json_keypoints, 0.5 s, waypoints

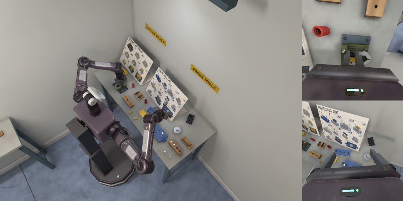R 437 -311 1208, 65 20 -73, 29 -96 0, 110. L 501 288 898, 0 -2 -100, -99 16 -1, 15. Base. Camera -188 -745 2591, 38 35 -85, 69 -72 1
{"right": {"points": [359.4, -335.3, 1296.1, 418.5, -248.9, 1208.4, 456.4, -373.3, 1207.9]}, "left": {"points": [500.8, 290.4, 1017.9, 484.0, 290.5, 897.8, 518.3, 284.9, 898.0]}, "base": [0.0, 0.0, 0.000]}

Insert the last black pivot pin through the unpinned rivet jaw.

{"right": {"points": [359.5, -335.1, 1296.0, 418.6, -248.9, 1208.3, 456.5, -373.3, 1207.9]}, "left": {"points": [493.6, 276.6, 1053.1, 476.8, 276.7, 933.1, 511.2, 271.2, 933.3]}}
